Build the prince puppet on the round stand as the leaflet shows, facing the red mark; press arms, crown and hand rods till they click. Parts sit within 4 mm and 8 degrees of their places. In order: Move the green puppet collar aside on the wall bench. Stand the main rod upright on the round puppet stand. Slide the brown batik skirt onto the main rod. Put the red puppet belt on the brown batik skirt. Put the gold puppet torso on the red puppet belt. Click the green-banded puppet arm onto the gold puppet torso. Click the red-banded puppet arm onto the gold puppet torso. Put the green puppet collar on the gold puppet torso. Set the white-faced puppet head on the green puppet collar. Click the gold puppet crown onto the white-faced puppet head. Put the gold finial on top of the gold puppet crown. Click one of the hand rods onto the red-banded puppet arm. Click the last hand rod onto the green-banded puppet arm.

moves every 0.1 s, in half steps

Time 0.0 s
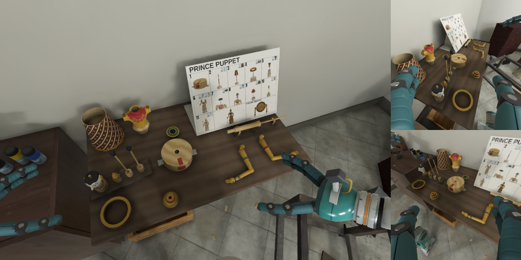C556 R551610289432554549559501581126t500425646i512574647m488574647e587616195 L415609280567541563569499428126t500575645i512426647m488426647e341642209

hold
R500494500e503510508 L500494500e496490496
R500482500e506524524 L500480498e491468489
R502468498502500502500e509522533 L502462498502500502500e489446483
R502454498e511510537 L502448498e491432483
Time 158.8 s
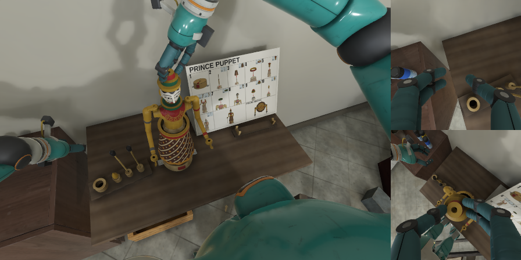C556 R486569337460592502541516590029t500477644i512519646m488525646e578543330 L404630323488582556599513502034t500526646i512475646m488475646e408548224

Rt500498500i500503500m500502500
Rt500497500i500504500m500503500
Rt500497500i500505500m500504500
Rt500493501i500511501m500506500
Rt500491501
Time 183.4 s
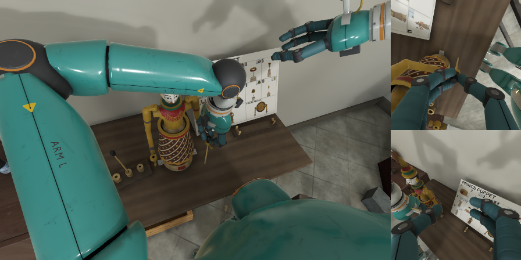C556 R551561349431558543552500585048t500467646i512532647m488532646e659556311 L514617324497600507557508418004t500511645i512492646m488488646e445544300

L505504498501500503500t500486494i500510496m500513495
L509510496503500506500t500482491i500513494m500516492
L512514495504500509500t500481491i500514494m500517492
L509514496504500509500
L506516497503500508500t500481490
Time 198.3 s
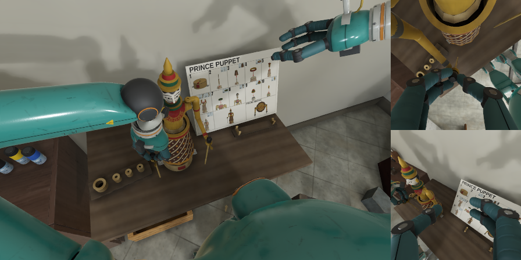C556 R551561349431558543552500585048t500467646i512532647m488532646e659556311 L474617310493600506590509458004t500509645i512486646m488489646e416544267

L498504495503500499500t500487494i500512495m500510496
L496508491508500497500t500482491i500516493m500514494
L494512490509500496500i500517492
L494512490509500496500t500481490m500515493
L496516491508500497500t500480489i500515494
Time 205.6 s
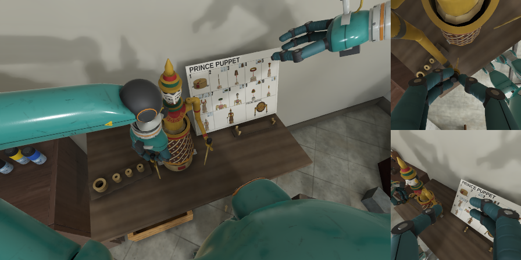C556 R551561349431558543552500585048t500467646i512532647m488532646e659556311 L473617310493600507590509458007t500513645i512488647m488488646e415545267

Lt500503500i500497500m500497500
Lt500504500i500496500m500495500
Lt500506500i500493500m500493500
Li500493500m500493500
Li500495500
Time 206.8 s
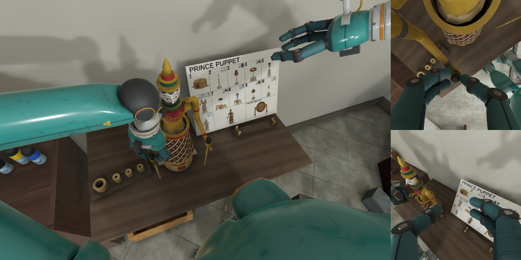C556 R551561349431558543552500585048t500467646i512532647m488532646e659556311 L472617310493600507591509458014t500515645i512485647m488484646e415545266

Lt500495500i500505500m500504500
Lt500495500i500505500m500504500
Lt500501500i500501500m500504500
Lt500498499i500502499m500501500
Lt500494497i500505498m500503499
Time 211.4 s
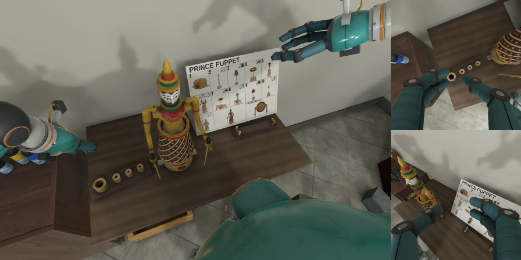C556 R551561349431558543552500585048t500467646i512532647m488532646e659556311 L424611312493592539600508498021t500520646i512481647m488481646e410548217

L425562531519480494500
L430564536521480495500
L436562537521480495500
L445556537521480495500
L459542531517484498500
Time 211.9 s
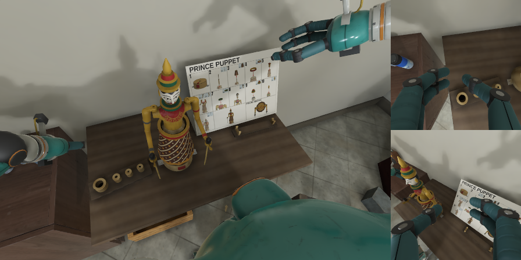C556 R551561349431558543552500585048t500467646i512532647m488532646e659556311 L406627321489584554599502517021t500520646i512481647m488481646e409549220

L475526523513488498500
L489512512
L498502504
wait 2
E500498
E500484
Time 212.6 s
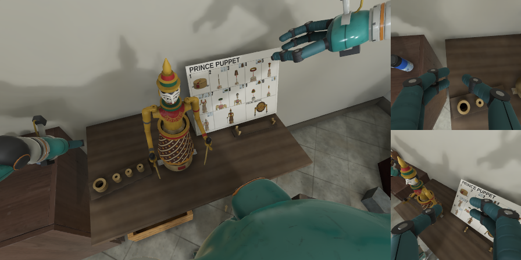C556 R551561349431558543552500585048t500467646i512532647m488532646e659556311 L404629323488582557598501520021t500520646i512481647m488481646e408549222

E500465
E500452
E500458
hold
hold
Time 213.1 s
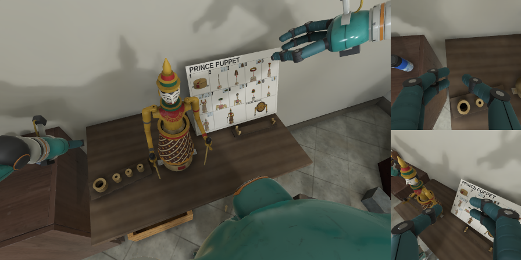C556 R551561349431558543552500585048t500467646i512532647m488532646e659556311 L404629323488582557598501520021t500520646i512481647m488481646e408549222

hold
hold
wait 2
Rt500501500i500499500
R493506496497500494500t500509500i500491500m500491500
R483514489493498487500t500503500i500498500m500498500
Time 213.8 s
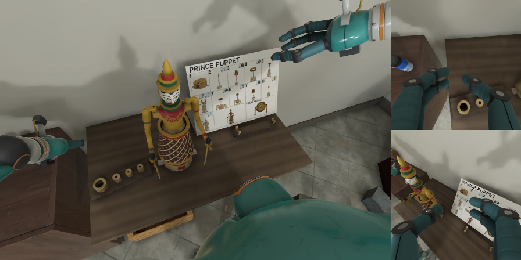C556 R551561349431559543553500585048t500467646i512532647m488532646e658556312 L404629323488582557598501520021t500520646i512481647m488481646e408549222

R466524478489498478500t500513497i500490498m500490498
R455534470487498473500t500505500i500495500m500495500
R442542463486498470500
R434550459484498469500t500501501i500497501m500497501
R431556455484498469500t500505498i500496499m500496499
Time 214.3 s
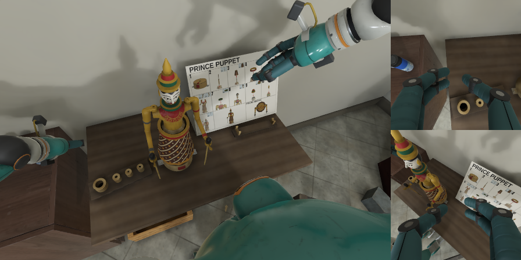C556 R538572340448579532550498586029t500477645i512523646m488523646e638552326 L404629323487582556598501521021t500520646i512481647m488481646e408549222

R432560453486498470500t500516495i500489497m500489497
R432562453486498470500t500503500i500498500m500498500
R433562456484498469500t500506499i500495499m500495499
R436564458484498469500t500491503i500505502m500504502
R441566462484498469500
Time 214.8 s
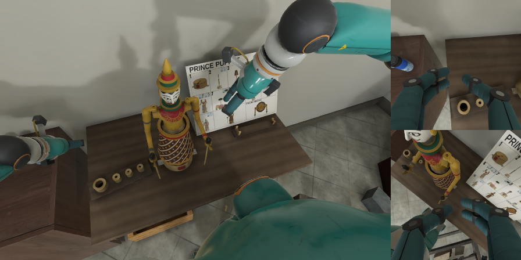C556 R521590328473595518548496588015t500485644i512516645m488517645e607550335 L404629323487582556598501521021t500520646i512481647m488481646e408549222

R450564470484498469500
R461558475486496470500
R473550483487496473500m500501500
R486542493489498478500m500501500
R494536499493500487500
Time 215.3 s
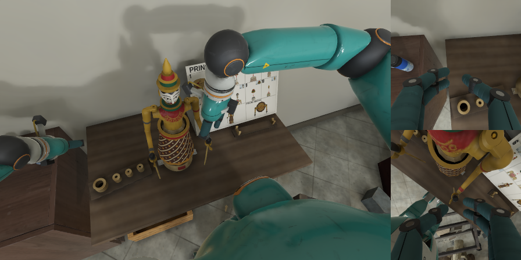C556 R512605322499600505544496589025t500478645i512521647m488520647e584555335 L404629323488582557598501520021t500520646i512481647m488481646e408549222

R499536502
R501534503
R501534503
R502532501
R502528501
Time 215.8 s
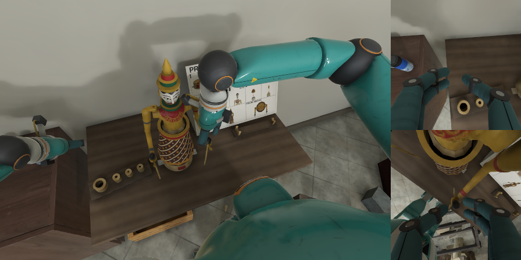C556 R512614322501600504544496589025t500478645i512521647m488521647e584560335 L404629323488582557598501520021t500520646i512481647m488481646e408549222

R500516500
R500506500
hold
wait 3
R500498500
hold
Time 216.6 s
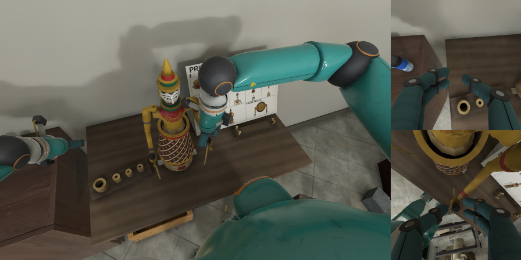C556 R512616322501600504544496589025t500478645i512521647m488521647e584561336 L404629323488582557598501520021t500520646i512481647m488481646e408549222

hold
hold
R502500505
R504500509
R504500509
hold
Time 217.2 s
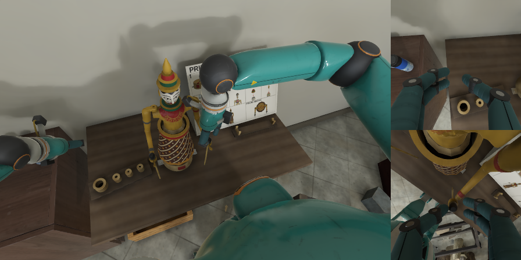C556 R513616324501600504544496589025t500478645i512521647m488521647e585561336 L404629323488582557598501520021t500520646i512481647m488481646e408549222

R501500503
R501500503
hold
hold
hold
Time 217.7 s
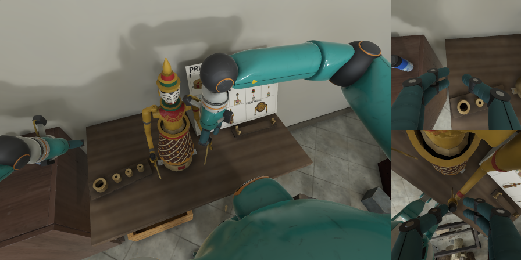C556 R513616324501600504544496589026t500478645i512521647m488521647e585561336 L404629323488582557598501520021t500520646i512481647m488481646e408549222

R498480495
R498460490
R506446489501500503500
R522442496503500506500
R554456510506502514500e576474506
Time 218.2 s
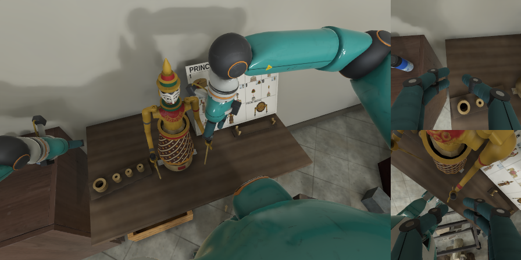C556 R516604323497600506545496589026t500478645i512521647m488521647e588555335 L404629323488581557598501520021t500520646i512481647m488481646e408549222

R581478526508504520500
R591500538510504523500
R585518544512504524500
R579534548511504526500
R571548550511502526500
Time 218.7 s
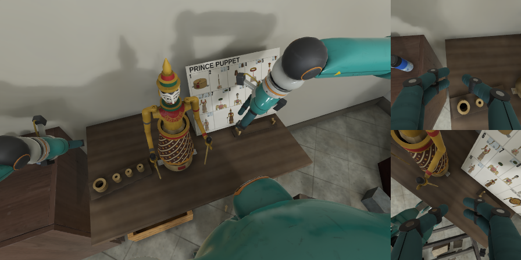C556 R538608334474595517549498587026t500478645i512521647m488521647e623560334 L404629323488582557598501520021t500520646i512481647m488481646e408549222

R563560553511504526500
R553566550512504524500
R544568550512504524500
R535562545510504523500
R527550534510502519500
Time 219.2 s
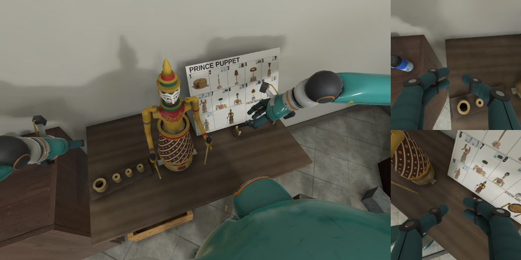C556 R550624347454585528552500585026t500478645i512521647m488521647e649574322 L404629323488582557598501520021t500520646i512481647m488481646e408549222

R518534523509502514500
R508518511
R501506503501500503500
hold
hold
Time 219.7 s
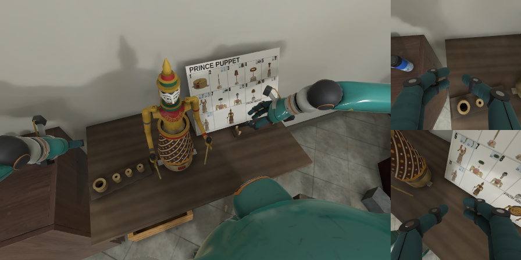C556 R551628349450581530552500585026t500478645i512521647m488521647e654577319 L404629323488582557598501520021t500520646i512481647m488481646e408549222

hold
hold
hold
hold
hold
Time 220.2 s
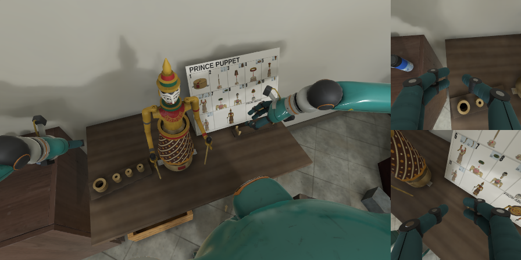C556 R551628349450581530552500585026t500478645i512521647m488521647e654577319 L404629323488582557598501520021t500520646i512481647m488481646e408549222

hold
hold
hold
hold
hold
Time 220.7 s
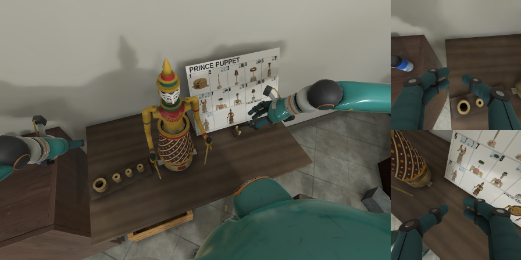C556 R551628349450581530552500585026t500478645i512521647m488521647e654577319 L404629323488582557598501520021t500520646i512481647m488481646e408549222

done
